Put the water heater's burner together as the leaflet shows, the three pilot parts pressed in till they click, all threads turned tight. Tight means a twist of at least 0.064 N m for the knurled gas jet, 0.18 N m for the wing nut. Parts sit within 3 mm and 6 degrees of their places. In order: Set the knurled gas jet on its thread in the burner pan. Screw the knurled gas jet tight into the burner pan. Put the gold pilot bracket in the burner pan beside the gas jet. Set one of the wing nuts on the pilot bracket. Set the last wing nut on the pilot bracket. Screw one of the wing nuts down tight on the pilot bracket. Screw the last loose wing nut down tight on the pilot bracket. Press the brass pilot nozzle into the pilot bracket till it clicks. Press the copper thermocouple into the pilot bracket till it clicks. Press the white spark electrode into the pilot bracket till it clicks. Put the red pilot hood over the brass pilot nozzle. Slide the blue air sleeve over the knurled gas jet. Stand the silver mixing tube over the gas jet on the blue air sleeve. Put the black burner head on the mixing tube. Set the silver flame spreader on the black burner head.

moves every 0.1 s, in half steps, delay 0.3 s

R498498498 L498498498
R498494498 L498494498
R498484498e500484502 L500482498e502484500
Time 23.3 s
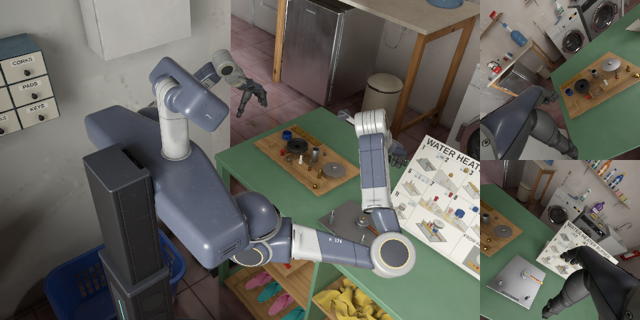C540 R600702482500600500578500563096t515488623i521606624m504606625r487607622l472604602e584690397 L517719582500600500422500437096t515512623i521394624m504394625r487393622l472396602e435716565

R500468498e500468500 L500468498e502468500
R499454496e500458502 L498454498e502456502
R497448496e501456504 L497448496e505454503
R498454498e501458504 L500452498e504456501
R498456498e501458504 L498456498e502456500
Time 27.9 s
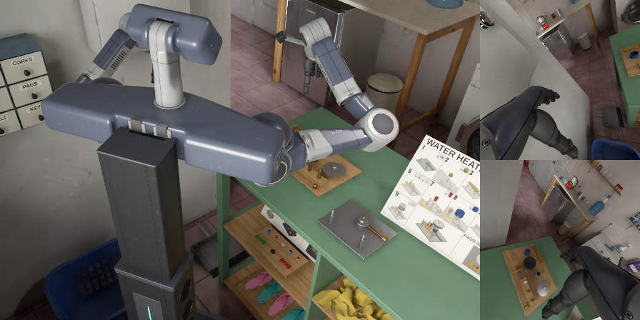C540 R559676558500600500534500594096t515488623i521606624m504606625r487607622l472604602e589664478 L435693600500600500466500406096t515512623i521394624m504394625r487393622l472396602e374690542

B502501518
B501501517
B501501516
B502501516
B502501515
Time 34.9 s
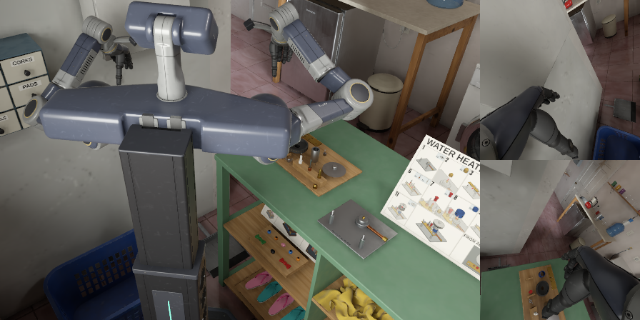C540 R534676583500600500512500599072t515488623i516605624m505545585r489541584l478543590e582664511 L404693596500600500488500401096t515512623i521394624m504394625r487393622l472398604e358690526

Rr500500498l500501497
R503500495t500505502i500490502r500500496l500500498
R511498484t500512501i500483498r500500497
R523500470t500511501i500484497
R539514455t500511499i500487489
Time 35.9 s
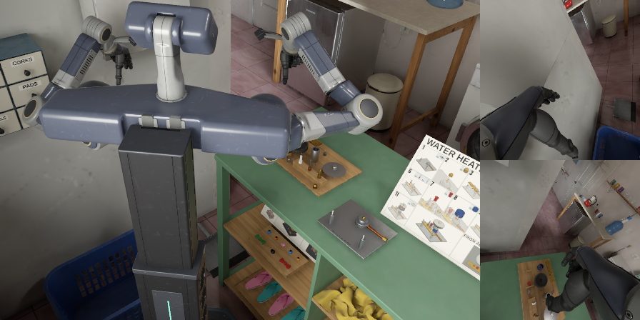C540 R546682571500600500512500599037t516508619i516577609m507543574r490540567l479539559e589674497 L404693596500600500488500401096t515512623i521394624m504394625r487393622l472398604e358690526

R548574445t501510497i500495500
R546578448500506500500t500504499i500498500
R541578453500528500500t500501500
R534574460500550500500e481544448
R527564467498562498500t501503500
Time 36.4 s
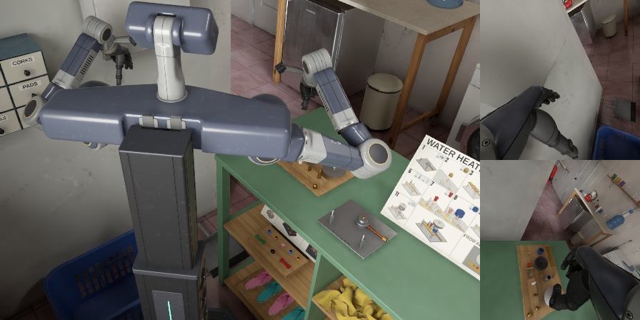C540 R560702556500600500514500599017t517524606i517568608m507543574r490540567l479539559e590694472 L405693596500600500488500401096t515512623i521394624m504394625r487393622l472398604e358690526

R522554474498568498500t500501499i500498499r500500499
R517548481500570500500t500505498i501494497m500500498r500500497l500500498
R513546484500570500500t500501499i500498499m499500500r500500499l501500500
R513544484500570498500t501505499i501496499m500500498r500501498l500500499e490518536
R511542484500568498500t500500501i499504502m500500501r500500501l500500501e489518540
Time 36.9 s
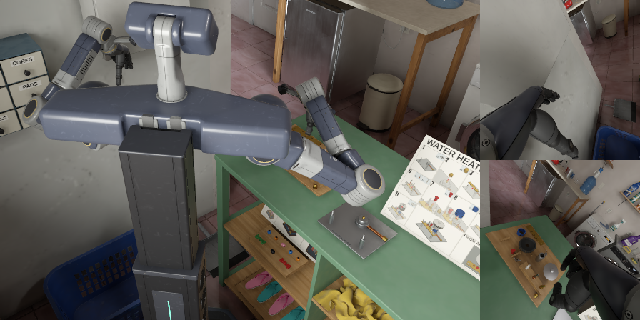C540 R568719548499600500565500576014t517525606i518565607m507543574r490540566l479539559e585704466 L404693596500600500488500401096t515512623i521394624m504394625r487393622l472398604e358690527

R510542486498568500500r500500501l500500501e495506543
R508544488498568500500e526450544
R510544488498570498500e545402549
R512544488500570498500e536402555
R510546488500570500500e515432554
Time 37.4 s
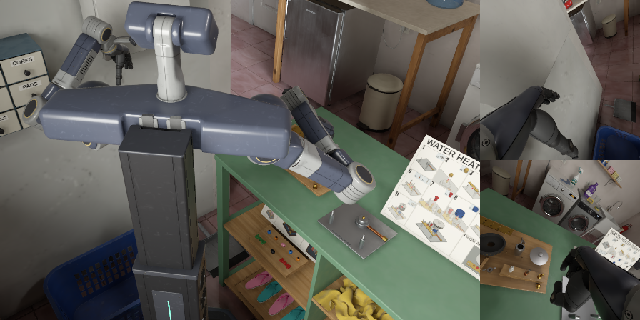C540 R570732544499600500598501521013t517527606i517567608m506543574r490540566l479539559e585703476 L404693596500600500488500401096t515512623i521394624m504394625r487393622l472398604e358690526

R508548488500570500500e500464551
R507552491500570500500e493488544
R505560493500568500500e488510537
R503566493500560500500e487514531
R503566493500548500500e490506526
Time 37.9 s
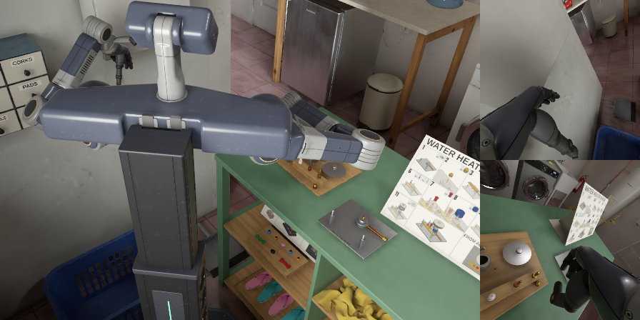C540 R573746542500600500590499457013t517527606i517567608m506543574r490540566l479539560e589688489 L404693596500600500488500401096t515512623i521394624m504394625r487393622l472398604e358690526

R503552495502528500500e495496519
R502534498e496500511
R500516498e497504505
Re498502502
hold
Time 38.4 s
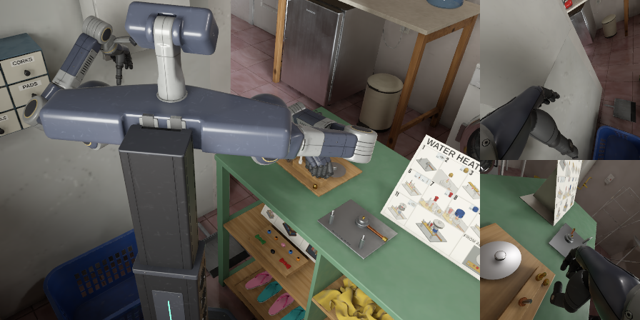C540 R574761541501600500569500428013t517527606i517567608m506543574r490540566l479539560e587690494 L405693596500600500488500401096t515512623i521394624m504394625r487393622l472398604e358690526

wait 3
R499498496
hold
hold
R500498498
Re498510498
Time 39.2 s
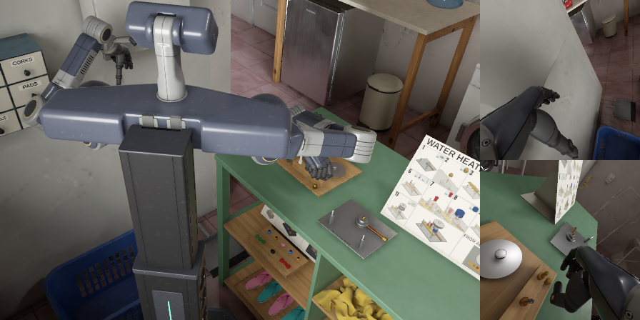C540 R574762541500600500569500428013t517527606i517567608m506543574r490540566l479539560e587690494 L404693596500600500488500401096t515512623i521394624m504394625r487393622l472398604e358690526

Re492532491
Re487546486
Re486544486
hold
hold
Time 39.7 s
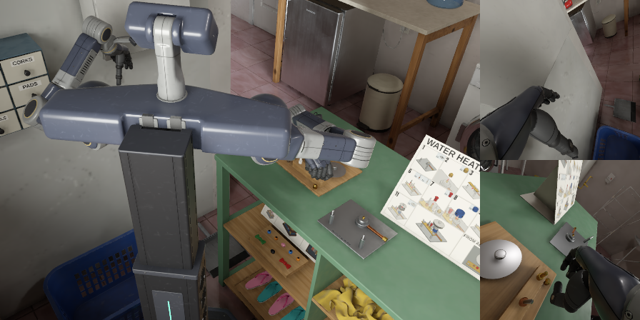C540 R574761541500600500569500428013t517527606i517567608m506543574r490540566l479539560e585696492 L404693596500600500488500401096t515512623i521394624m504394625r487393622l472398604e358690526

R500500498500500500500
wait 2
R500512500
R498528500
R498542500
R498546500
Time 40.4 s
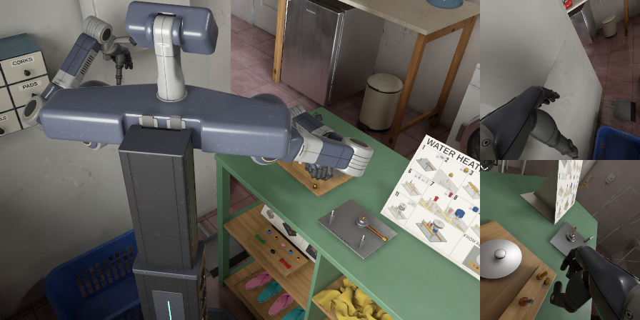C540 R574762541500600500569500428013t517527606i517567608m506543574r490540566l479539560e584699491 L404693596500600500488500401096t515512623i521394624m504394625r487393622l472398604e358690526

R500542498
R500534498
R500524498
R500516498
R500508498
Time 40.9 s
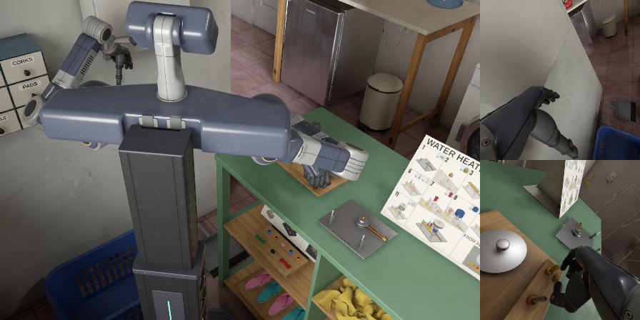C540 R574773541500600500569500428013t517527606i517567608m506543574r490540566l479539560e581704492 L404693596500600500488500401096t515512623i521394624m504394625r487393622l472398604e358690526

hold
hold
Rt501505500i501495500
hold
Ri501495500
Rt500502500i500495500
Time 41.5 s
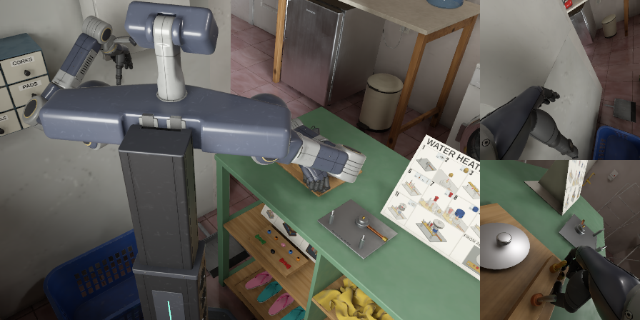C540 R574776541500600500569500428013t517527606i517567608m506543574r490540566l479539560e581705492 L404693596500600500488500401096t515512623i521394624m504394625r487393622l472398604e358690526

Ri500495500
Rt500501500i501495500
Rt500498500i500499499
Rt500501499i500498498r500500499l500500499
Rt500504498i500496497m500500497r500500497l500500497
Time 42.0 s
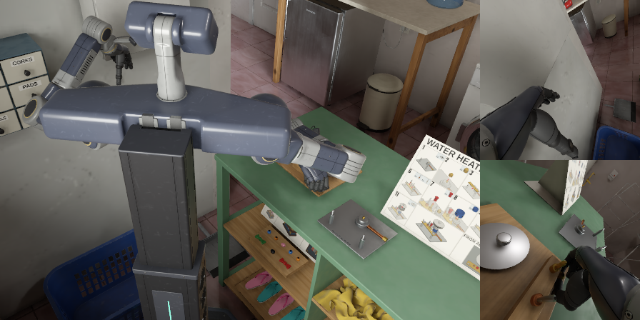C540 R574776541500600500569500428004t518532606i518560608m506543574r490540566l479539560e581705492 L404693596500600500488500401096t515512623i521394624m504394625r487393622l472398604e358690526

Rt501506497l501500497
Ri501495498m500500497r500500497
Rt500505498i501494497m500500497r500500497l501501497
Rm500500497
Ri501493497m500500497r500500497
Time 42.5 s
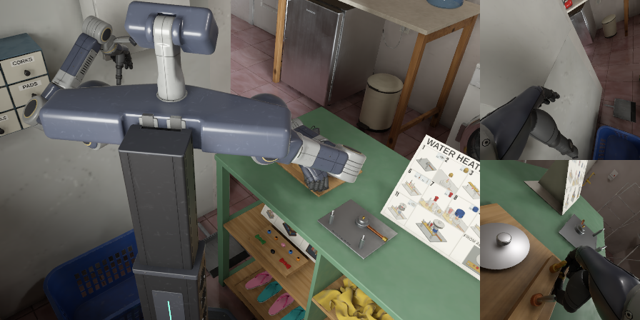C540 R574776541500600500569500428003t518533605i518559607m506543572r490540563l479539557e581705492 L404693596500600500488500401096t515512623i521394624m504394625r487393622l472398604e358690526

Rm500500497r500500497l500500498
R500496498 L502498489
R500494498m500500497r500501498l500500498 L506498473
R500488498 L508498454
R500480498 L514498437e486506480
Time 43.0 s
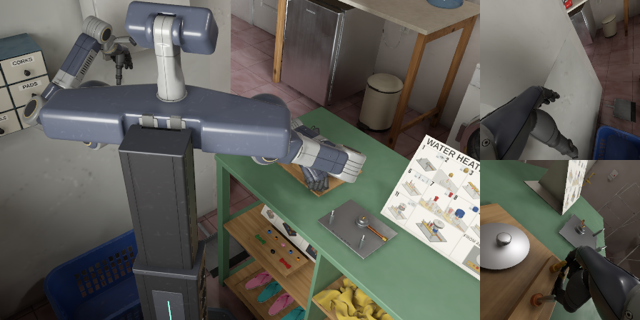C540 R574776541500600500569500428002t518534606i518559608m507543567r490540559l479540553e581705492 L405693596500600500488500401096t515512623i521394624m504394625r487393622l472398604e358690526

R500472498m500501498r499501499l500501499e507484505 L518498424e472486468
R500464498e509480505 L520498413e458464454
R500458498 L520500413e458454452
R500452498m500501499r500501499l500501499 L517500422e467460459
R502452498e511476504 L512500441e476464466
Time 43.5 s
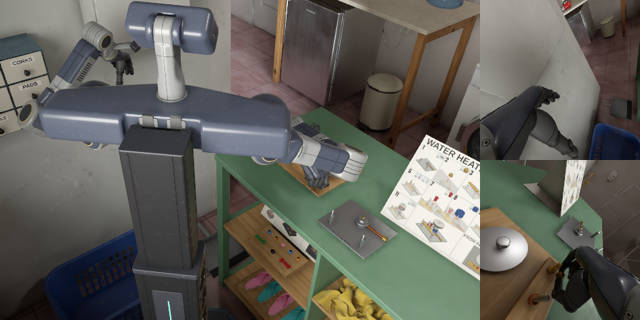C540 R574772541500600500569500428002t518534606i518559608m507543564r490541558l479540552e582703491 L408693583500600500488500401096t515512623i521394624m504394625r487393622l472398604e355691521

R500456500e514464510 L509500460e484472476
R500464500e512462512 L506500475e492486489
R500472498e510468509 L502498488
R500482498e505478507
hold
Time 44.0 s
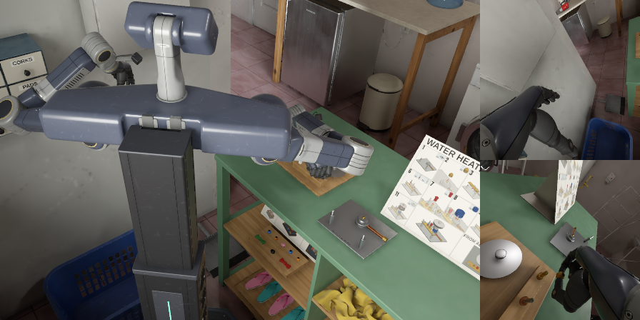C540 R574759541500600500569500428003t518534606i518559608m507545562r490542556l478542551e586694492 L412693564500600500488500401096t515512623i521394624m504394625r487393622l472398604e346680510

hold
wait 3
L501498496
hold
hold
hold
